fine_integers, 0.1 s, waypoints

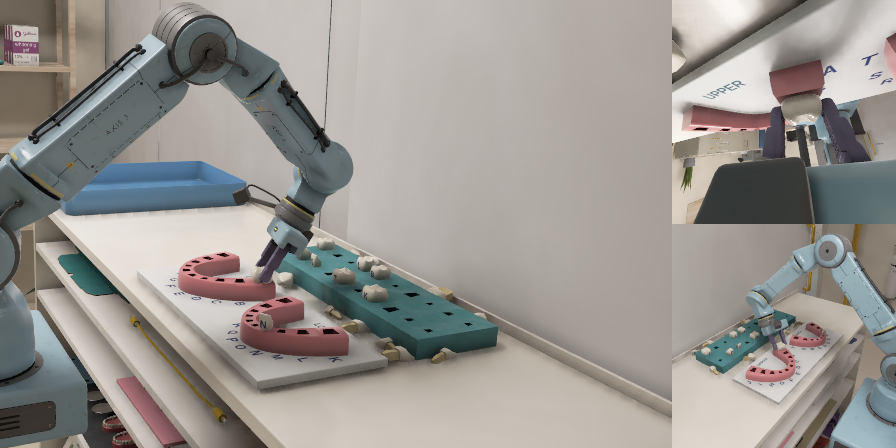R 508 37 62, -50 11 -86, -25 -97 1, 36. Base. Camera -87 -1200 471, 50 84 -23, 87 -50 6
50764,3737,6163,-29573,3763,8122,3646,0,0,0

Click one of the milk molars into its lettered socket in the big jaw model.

50814,3760,6404,-29552,3746,8172,4667,1,-68,0
